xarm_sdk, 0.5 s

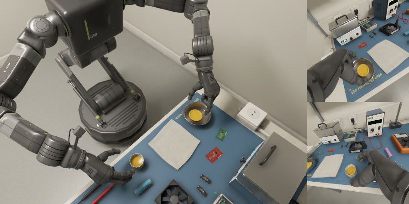R 626 -310 68, 10 74 -67, 98 -17 -4, 72, tips 15 3 124, 24 90 126, 6 90 125, -10 41 66, -21 39 59. L 659 44 82, -4 -33 -94, -99 14 0, 50, tips 15 -2 124, 15 -91 126, 6 -44 74, -10 -40 66, -21 -39 59. Camera 856 -394 748, -41 40 -82, 70 71 0
right.set_servo_cartesian([625.7, -310.1, 67.8, -177.0, -48.0, 77.8])
right.set_gripper_position(637)
right.move_thumb(15.0, 3.3, 124.4)
right.move_index(23.8, 90.5, 125.6)
right.move_middle(6.4, 90.0, 125.2)
right.move_ring(-10.2, 40.8, 66.1)
right.move_little(-21.2, 39.5, 59.3)
left.set_servo_cartesian([658.7, 43.8, 81.6, -179.8, -19.3, -98.0])
left.set_gripper_position(444)
left.move_thumb(14.7, -2.3, 124.5)
left.move_index(14.8, -91.2, 125.7)
left.move_middle(6.1, -43.6, 74.0)
left.move_ring(-10.1, -39.9, 65.7)
left.move_little(-21.1, -39.5, 59.2)

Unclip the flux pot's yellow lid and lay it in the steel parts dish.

right.set_servo_cartesian([605.4, -331.3, 115.4, -176.9, -48.0, 77.9])
right.set_gripper_position(728)
right.move_thumb(15.0, -1.7, 124.4)
right.move_index(23.8, 95.5, 125.6)
right.move_middle(6.5, 95.2, 125.2)
right.move_ring(-10.2, 40.9, 65.5)
right.move_little(-20.8, 39.5, 59.4)
left.set_servo_cartesian([636.0, 43.8, 135.7, -179.9, -19.4, -98.0])
left.set_gripper_position(510)
left.move_thumb(14.8, 2.8, 124.5)
left.move_index(14.8, -96.0, 125.7)
left.move_middle(6.1, -43.6, 74.1)
left.move_ring(-10.2, -39.8, 65.6)
left.move_little(-20.8, -39.5, 59.3)
